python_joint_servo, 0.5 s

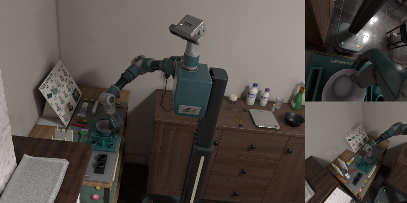R joints 64 42 -96 98 84 -74 -101, 424 -136 63, 30 -16 -94, -87 36 -34, 18, tips 15 29 124, 24 62 125, 5 62 125, -10 42 58, -22 40 53. Torso joints 775. Base. Camera 231 1333 1194, -1 -85 -52, -99 -5 10
arm.servo_j([1.125, 0.733, -1.683, 1.706, 1.469, -1.299, -1.759])
arm.gripper.move(0.018)
arm.move_thumb(0.015, 0.029, 0.124)
arm.move_index(0.024, 0.062, 0.125)
arm.move_middle(0.005, 0.062, 0.125)
arm.move_ring(-0.010, 0.042, 0.058)
arm.move_little(-0.022, 0.040, 0.053)
torso.move(0.775)
base.move(0.000, 0.000, 0.000)

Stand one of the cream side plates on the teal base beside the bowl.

arm.servo_j([1.125, 0.734, -1.683, 1.708, 1.469, -1.299, -1.757])
arm.gripper.move(0.032)
arm.move_thumb(0.014, 0.023, 0.125)
arm.move_index(0.024, 0.070, 0.125)
arm.move_middle(0.006, 0.070, 0.126)
arm.move_ring(-0.010, 0.040, 0.066)
arm.move_little(-0.022, 0.040, 0.058)
